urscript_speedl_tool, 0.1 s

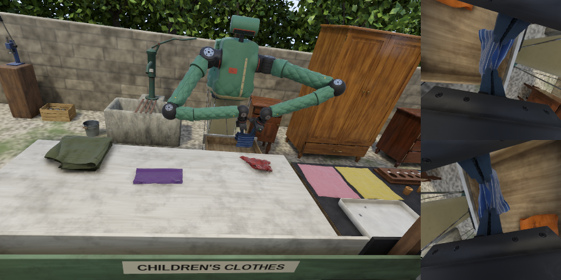R 333 715 1450, 21 94 28, 9 26 -96, 3. L 409 716 1454, -25 94 24, -8 -27 96, 3. Base. Camera 1565, 6 48 87, 99 -12 0

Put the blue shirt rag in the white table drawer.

speedl(in_tool([-0.023, -0.061, 0.112, 0.17, 0.05, 0.00]), a=5) # right
rq_move(245) # right
speedl(in_tool([-0.030, 0.058, 0.113, -0.22, -0.03, -0.05]), a=5) # left
rq_move(255) # left
set_base([0.000, 0.000, 0.00])
